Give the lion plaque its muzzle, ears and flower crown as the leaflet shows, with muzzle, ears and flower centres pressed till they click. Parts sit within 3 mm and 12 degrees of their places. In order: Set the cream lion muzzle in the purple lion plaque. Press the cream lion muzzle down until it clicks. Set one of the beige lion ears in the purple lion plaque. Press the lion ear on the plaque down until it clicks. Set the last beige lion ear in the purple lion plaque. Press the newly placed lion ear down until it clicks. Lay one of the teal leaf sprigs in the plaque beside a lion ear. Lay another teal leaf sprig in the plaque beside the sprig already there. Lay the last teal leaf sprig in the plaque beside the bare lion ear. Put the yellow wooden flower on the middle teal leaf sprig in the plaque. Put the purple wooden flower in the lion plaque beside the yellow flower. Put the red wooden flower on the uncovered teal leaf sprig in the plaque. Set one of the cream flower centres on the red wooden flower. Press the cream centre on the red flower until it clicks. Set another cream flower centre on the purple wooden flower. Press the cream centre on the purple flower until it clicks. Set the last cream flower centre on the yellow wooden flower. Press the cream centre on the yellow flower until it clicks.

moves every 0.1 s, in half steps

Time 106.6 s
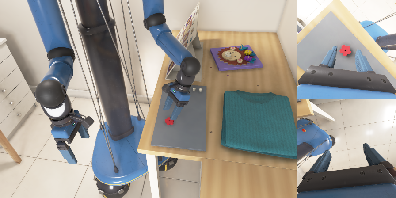C542 R430656369508600494482495402094e407615449 L508684430463591483459500591054e498615512

hold
L498514498500500500505
L495540495
L493548495
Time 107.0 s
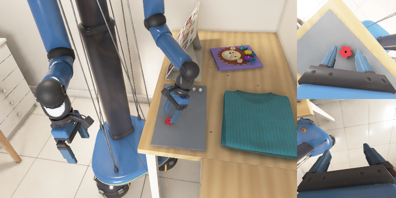C542 R430656369508600494482495402094e407615449 L507690430463591484459500591054e499615511

L494536497
L496520497
hold
hold
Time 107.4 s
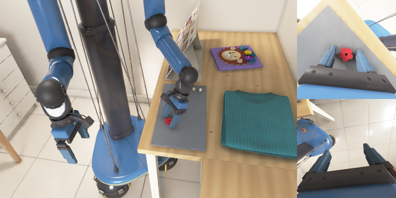C542 R430656369508600494482495402094e407615449 L506694429463591483459500591059e499615509

hold
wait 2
L500500500500498500460
L500500500500498500460
L500500502500500500460
